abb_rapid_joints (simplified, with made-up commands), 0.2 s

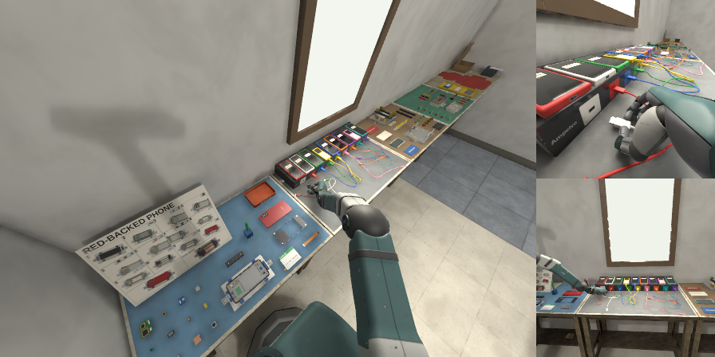R joints -46 74 70 -16 53, 559 568 2, -6 62 -78, 99 11 1, 4, tips 16 33 106, 19 60 108, 6 45 63. Torso joints 698. Base. Head 52 50. Camera -13 234 825, 40 51 -77, 79 -62 0
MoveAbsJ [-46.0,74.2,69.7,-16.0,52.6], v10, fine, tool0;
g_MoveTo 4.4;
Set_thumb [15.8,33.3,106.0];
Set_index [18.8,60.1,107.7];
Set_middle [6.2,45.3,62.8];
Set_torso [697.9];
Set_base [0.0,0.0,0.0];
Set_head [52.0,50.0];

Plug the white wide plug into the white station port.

MoveAbsJ [-46.0,76.3,71.3,-25.6,60.3], v200, fine, tool0;
g_MoveTo 0.0;
Set_thumb [16.8,41.3,102.0];
Set_index [19.8,50.1,101.7];
Set_middle [6.3,44.5,62.4];
